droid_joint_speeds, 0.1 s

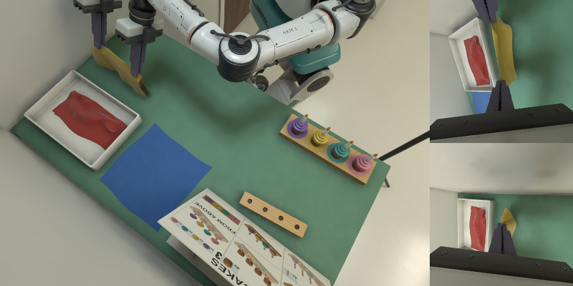R joints 92 23 -87 68 -98 69 -73, 672 -90 907, 40 21 -89, -78 -43 -45, 2. L joints 92 10 -87 78 64 -97 5, 589 58 907, 40 21 -89, -78 -43 -45, 2. Torso joints 283. Base. Camera 546 617 1590, -14 -34 -93, -93 36 0

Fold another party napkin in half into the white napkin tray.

[0.02, 0.08, -0.08, 0.27, -0.12, 0.05, 0.23, 0.96, -0.07, 0.12, 0.05, 0.26, 0.01, 0.02, 0.12, 0.96, 0.000, 0.000, 0.000, 0.00]
